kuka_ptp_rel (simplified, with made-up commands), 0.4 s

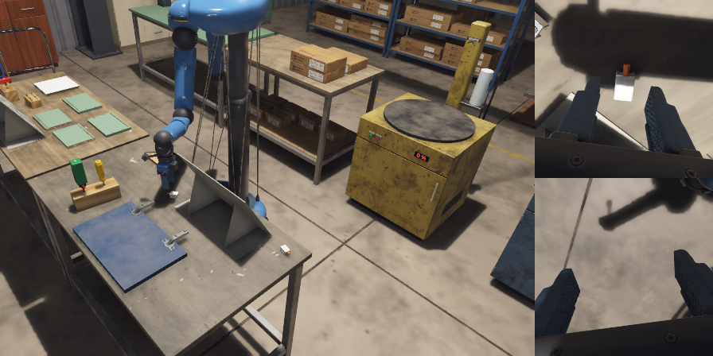R joints 74 4 100 0 -104 -74, 184 -581 38, 0 0 -100, 0 100 0, 94. L joints 97 16 91 0 -107 83, 22 664 78, 0 0 -100, 1 -100 0, 45. Torso joints 768. Base. Camera -663 1992 1166, 14 -80 -59, -98 -21 4

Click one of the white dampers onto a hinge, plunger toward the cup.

R: PTP_REL {A1 0.11, A2 0.04, A3 -0.06, A4 0.04, A5 0.01, A6 -0.10}
L: PTP_REL {A1 0.44, A2 -0.57, A3 -0.87, A4 0.36, A5 1.32, A6 2.86}
